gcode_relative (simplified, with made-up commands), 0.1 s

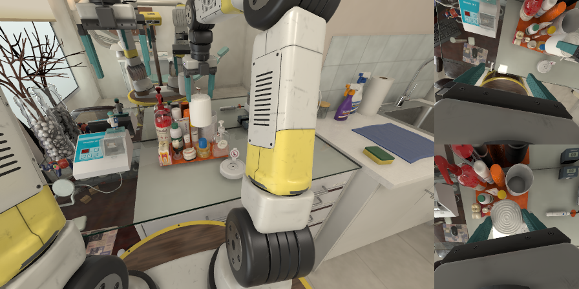R 623 -154 280, 16 3 -99, 17 -99 0, 78. L 508 70 410, 0 0 -100, 0 -100 0, 110. Camera -51 -25 520, 79 -23 -57, -28 -96 0

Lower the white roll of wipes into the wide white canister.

T1 G91 G1 X20.9 Y-9.0 Z-0.2 A0.0 B0.0 C0.0 S75.0
